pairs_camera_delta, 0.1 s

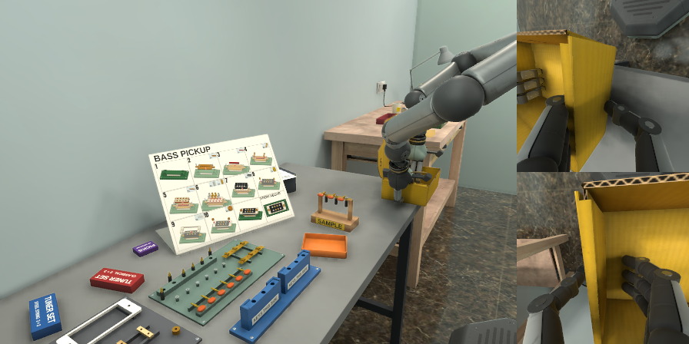R 627 22 1457, 8 92 39, -53 37 -77, 55, tips 0 -37 145, 23 36 147, 0 36 147, -23 36 147. L 506 87 1277, 32 67 67, -46 73 -51, 5, tips 0 10 141, 23 -12 146, 0 -13 146, -23 -13 146. Base. Camera 516, -4 -95 -31

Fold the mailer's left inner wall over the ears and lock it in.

R: position x=+2 y=+8 z=+2 rotation rx=+0.6 ry=+0.1 rz=-0.7 grip=+3 thumb thumb_x=+0 thumb_y=+0 thumb_z=+0 index index_x=+0 index_y=+7 index_z=+2 middle middle_x=+0 middle_y=+3 middle_z=+1 ring ring_x=+0 ring_y=-1 ring_z=+0 | L: position x=+1 y=+13 z=+4 rotation rx=+1.0 ry=+0.2 rz=-0.8 grip=-5 thumb thumb_x=+0 thumb_y=-7 thumb_z=-2 index index_x=+0 index_y=+7 index_z=-2 middle middle_x=+0 middle_y=+6 middle_z=-3 ring ring_x=+0 ring_y=+6 ring_z=-2 | base forward=+0 left=+0 turn_left=+0.0
